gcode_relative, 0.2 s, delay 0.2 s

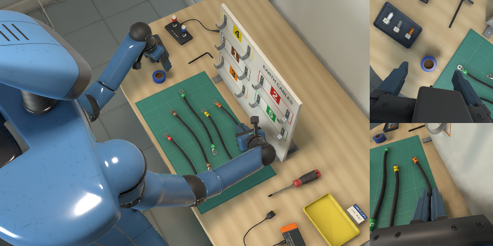R 640 -76 781, 26 78 -57, 95 -32 0, 8. L 552 307 878, 27 3 -96, 20 -98 3, 94. Base. Camera -117 -750 2544, 30 40 -86, 78 -62 -2

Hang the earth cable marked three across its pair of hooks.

T1 G91 G1 X-0.2 Y-0.1 Z6.9 A0.0 B0.0 C0.0 S0.4
